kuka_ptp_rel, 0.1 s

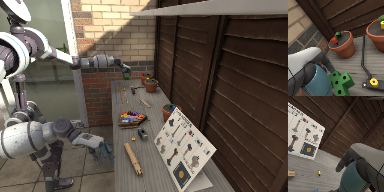R joints -18 46 17 121 -4 -54 58, 518 -600 949, 37 -28 -88, 76 -46 47, 36, tips 22 19 153, 22 96 155, 8 54 93. L joints 45 50 -19 59 34 -55 28, 766 753 916, 5 4 -100, -82 -57 -6, 47, tips 21 -13 153, 21 -105 154, 9 -55 79. Torso joints 561. Base. Camera 570 -1225 1571, 19 89 -42, 98 -20 2

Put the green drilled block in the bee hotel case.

R: PTP_REL {A1 0.03, A2 0.01, A3 -0.02, A4 -0.06, A5 0.02, A6 0.03, A7 0.00}
R: GRIP(35.9)
L: PTP_REL {A1 -0.62, A2 -0.06, A3 -0.12, A4 2.09, A5 1.17, A6 0.75, A7 -2.08}
L: GRIP(31.4)
